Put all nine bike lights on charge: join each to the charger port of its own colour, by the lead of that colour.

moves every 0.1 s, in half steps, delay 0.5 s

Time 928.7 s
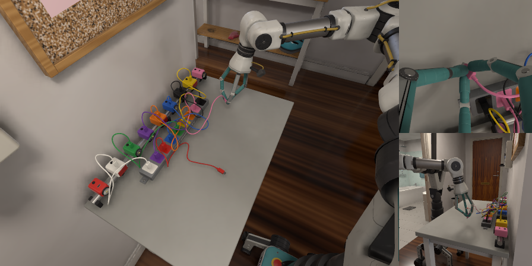C552 R522654415474596488412472462004t500498698i510504698m489504698e630576402

R470504543483460521500
R468504541483460519500
R463506540483462519500
R461506536482464517500
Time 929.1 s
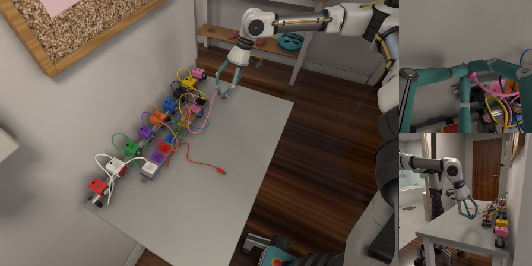C552 R518655422467591476425459448004t500498698i510504698m489504698e627575404

R458508528484468514500m515498495
R458510514487476510500
R460512504493486505500
R475508498
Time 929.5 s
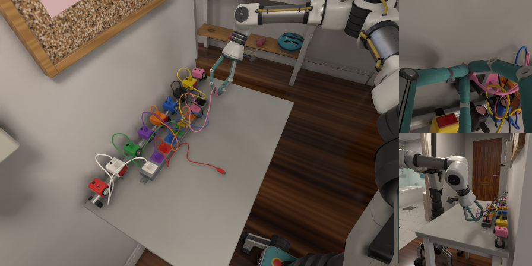C552 R513655428464583458444445438004t500498698i510505698m489505698e613572407

R489502496
hold
hold
R501496496500500500500
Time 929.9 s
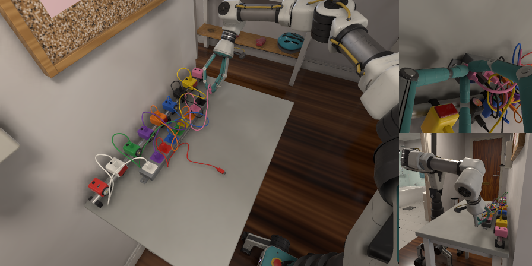C552 R506657433467575443462434435004t500498698i510505698m489505699e589576407

hold
R499502492
R496508484
R493514479m514497495e488506498
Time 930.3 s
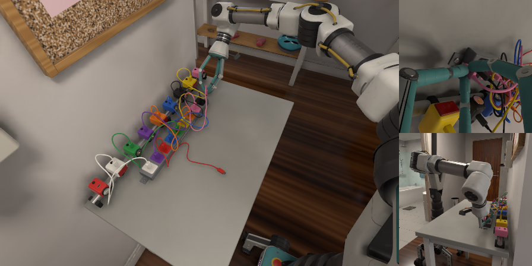C552 R502658433468574441464433435004t500498698i510505699m490505699e582578406

R493516479
R493512481
R493508483
R496502486
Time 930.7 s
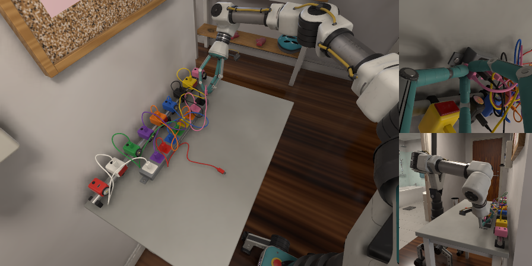C552 R502658433468574441464433435004t500498698i510505699m490505699e582578406

Ri488498496
Rt500505497i491496497m510497497
hold
hold
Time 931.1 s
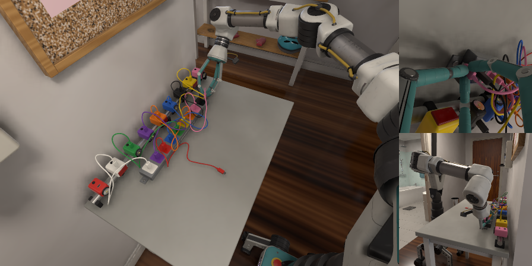C552 R501661430468574441464433435004t500498698i510505698m489505699e582578406

hold
R496496486m509498497
R493496483t500499500i494500499m506500499
R493494481t500492502i500504501m500504501
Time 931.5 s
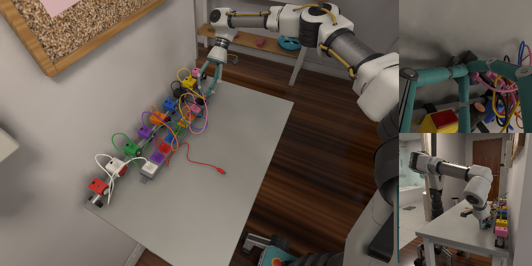C552 R501662430468574441464433435001t500498698i509503698m491502697e583578407

R493492481t500487502i505507502m496507502
R493490481502498500500i505509503m495509503
R493490481504498499500t500493501i505509502m494510503
R493488483508500497500i503507502m496507502
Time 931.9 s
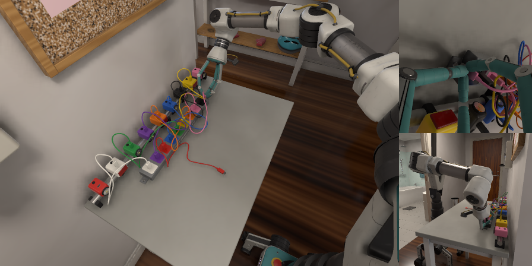C552 R500662430468574441464433435001t500498697i509501697m491501697e583578407

R496488486511500494500t500499500i501501500m499501500
R496488484515500492500i499498500m501499500
R496488484519500489500t500503499m501498499
R494490485522500487500
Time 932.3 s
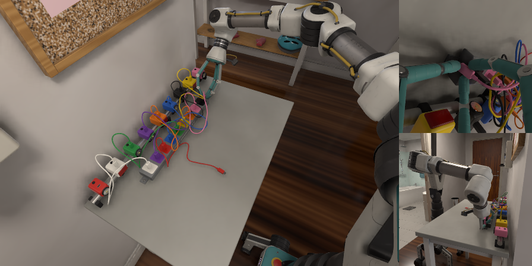C552 R499661428468575441464433435018t500484699i513507699m487507699e584578407

R494490485524500486500t500505499e502474500
R494492485524500486500t500506499e502474498
R496494486521500489500t500507498e498478498
R496494488513500492500t500508498
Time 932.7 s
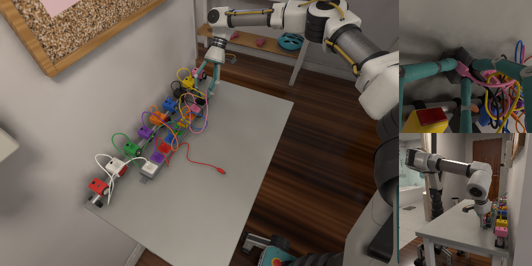C552 R499660427471580447462439430024t500479700i515509700m485509700e587575407

R499496490508500497500t500509498
Rt500509498
Rt500510498
Rt500510498
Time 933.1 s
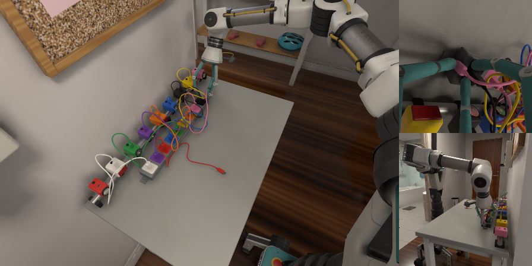C552 R498660426478588458458453423023t500479700i514508700m486508699e589570407

Rt500510498
R497494490500500500500t500506499i497498499m502499500
R496492488504500497500t500509497i490494496m508495497
R494492489506498497500
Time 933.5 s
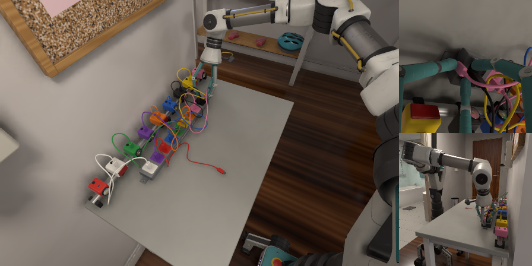C552 R499660426480591463456458420022t500481700i514508700m486508699e590568407

hold
R497494490
R497494492500500500500
hold
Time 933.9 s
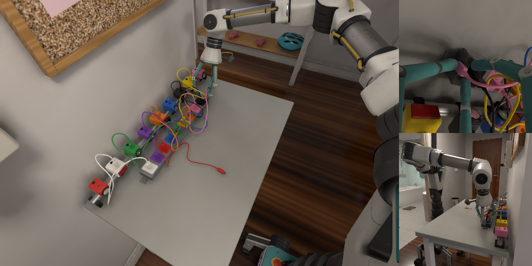C552 R499660426480591463456458420019t500481700i512507699m487508699e590568407

hold
R499496492i499499500
hold
R499496494
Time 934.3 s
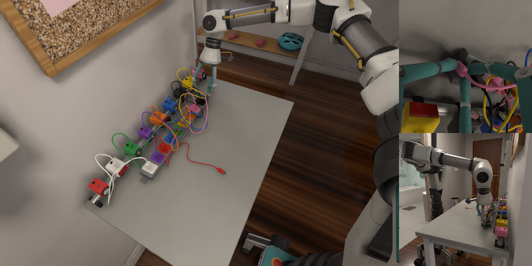C552 R498660426482592466456461419009t500481700i505503696m493504696e590567407

R499496496
R500496498
R502496498
R502494500
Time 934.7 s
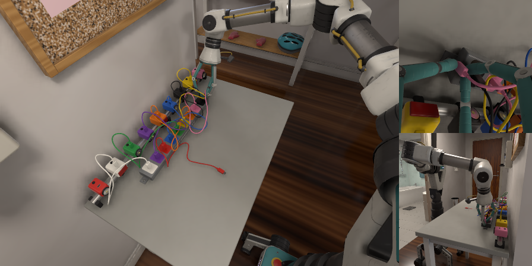C552 R498660426482592466456461419009t500481700i505503697m493504696e590567407

R504494501
R505494503m501499500
R505492505t500509498i496496498m504497499
R507488507i494495498m506496498
R507484509t500509498i492494497m508495497
